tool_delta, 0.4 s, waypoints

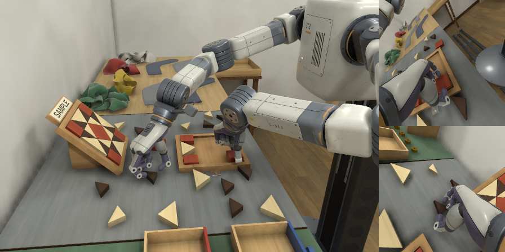R -99 466 681, 10 98 -14, -80 0 -60, 21, tips 16 21 106, 17 70 108, 6 43 74, -10 41 66, -21 40 59. L 125 451 756, 3 100 1, 10 1 -99, 23, tips 17 -20 107, 17 -71 108, 6 -45 63, -10 -43 56, -22 -41 51. Camera 475, 0 43 90, 100 0 0

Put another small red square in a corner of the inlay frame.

R499500503500500500498t500502500i500500500m500500501r500500500l500499500 L500501507500500500485t500493498i501508497m500500500r500500500l501501501
